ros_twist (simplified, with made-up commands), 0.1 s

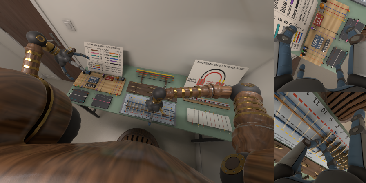R 394 -37 858, 0 2 -100, -1 100 2, 0, tips 0 -9 179, 134 0 167, 0 10 180, -132 0 168. L 520 633 1063, 21 -27 -94, -37 -91 18, 195, tips 0 110 179, 110 0 179, 0 -110 179, -110 0 179. Base. Camera 100 20 1635, 48 13 -87, 25 -97 0

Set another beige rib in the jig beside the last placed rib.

right_twist: {linear: {x: 0.001, y: -0.003, z: -0.020}, angular: {x: 0.00, y: 0.00, z: 0.00}}
right_gripper: {position: 0.000}
right_thumb: {thumb_x: 0.000, thumb_y: 0.000, thumb_z: 0.000}
right_index: {index_x: 0.000, index_y: 0.000, index_z: 0.000}
right_middle: {middle_x: 0.000, middle_y: 0.000, middle_z: 0.000}
right_ring: {ring_x: 0.000, ring_y: 0.000, ring_z: 0.000}
left_twist: {linear: {x: 0.000, y: 0.000, z: 0.000}, angular: {x: 0.00, y: 0.00, z: 0.00}}
left_gripper: {position: 0.195}
left_thumb: {thumb_x: 0.000, thumb_y: 0.000, thumb_z: 0.000}
left_index: {index_x: 0.000, index_y: 0.000, index_z: 0.000}
left_middle: {middle_x: 0.000, middle_y: 0.000, middle_z: 0.000}
left_ring: {ring_x: 0.000, ring_y: 0.000, ring_z: 0.000}
cmd_vel: {linear: {x: 0.000, y: 0.000}, angular: {z: 0.00}}
